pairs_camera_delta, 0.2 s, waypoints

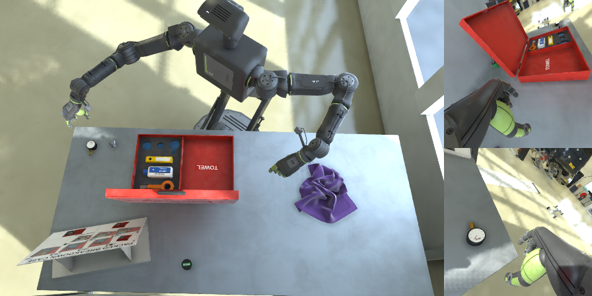R -706 -130 1536, 2 38 93, -82 53 -20, 48, tips 15 4 124, 15 89 125, 7 44 74, -10 40 66, -22 39 60. L 250 83 1379, -17 25 95, 85 -46 27, 44, tips 15 -6 124, 15 -87 125, 6 -44 74, -10 -40 66, -21 -40 59. Base. Camera 2278, 2 -40 -92

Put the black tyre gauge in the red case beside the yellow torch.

R: rotation rx=+0.0 ry=-0.2 rz=-0.7 grip=-1 thumb thumb_x=+0 thumb_y=+0 thumb_z=+0 index index_x=+0 index_y=+0 index_z=+0 middle middle_x=-1 middle_y=+0 middle_z=-1 little little_x=+0 little_y=+0 little_z=-1 | L: position x=+0 y=-2 z=+1 grip=+1 thumb thumb_x=+0 thumb_y=+0 thumb_z=+0 index index_x=+0 index_y=+0 index_z=+0 middle middle_x=+0 middle_y=+0 middle_z=+0 ring ring_x=+0 ring_y=-1 ring_z=-1 little little_x=+0 little_y=+0 little_z=+0 | base forward=-28 left=-10 turn_left=+9.4
